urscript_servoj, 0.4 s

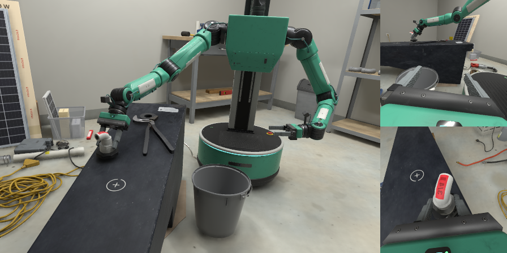R joints 52 29 -22 31 -132 41 -21, 848 -545 484, 66 -2 -75, -1 -100 2, 52. L joints -4 35 -25 95 -58 61 -108, 414 131 466, 8 -99 -8, -99 -7 -10, 110. Torso joints 357. Camera 1643 -118 874, -93 -14 -33, -16 98 6
servoj([0.9022, 0.5093, -0.3914, 0.5444, -2.3002, 0.7166, -0.3623]) # right
rq_move(135) # right
servoj([-0.0685, 0.6093, -0.4304, 1.6614, -1.0106, 1.0695, -1.8861]) # left
rq_move(0) # left
set_torso([0.357])

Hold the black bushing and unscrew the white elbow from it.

servoj([0.8991, 0.5073, -0.3733, 0.5515, -2.3156, 0.7241, -0.3630]) # right
rq_move(156) # right
servoj([-0.0691, 0.6101, -0.4286, 1.6630, -1.0108, 1.0701, -1.8846]) # left
set_torso([0.391])
